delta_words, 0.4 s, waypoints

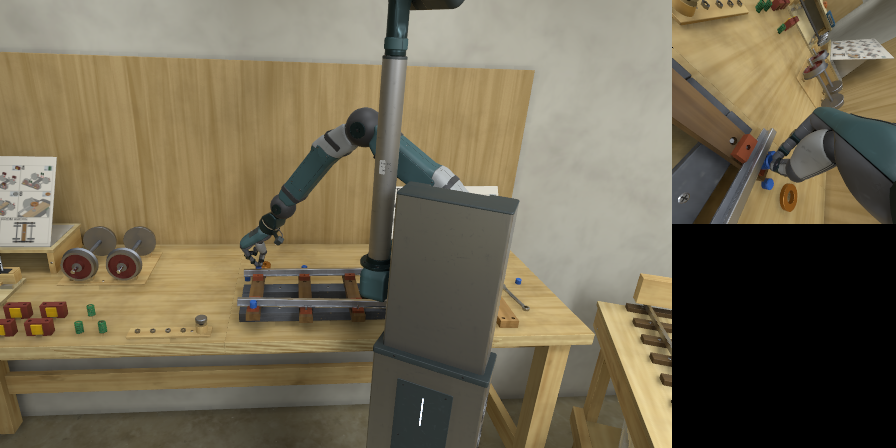R -227 692 1382, 11 96 27, -99 9 8, 0, tips 14 37 124, 18 47 124, 6 44 68. Base. Camera 781, 1 37 93, 100 -4 0

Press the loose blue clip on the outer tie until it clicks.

R right 5 up 5 near 2 tipnear 1 tipright 1 open 1t502511498i500497500m500500499 B500500500
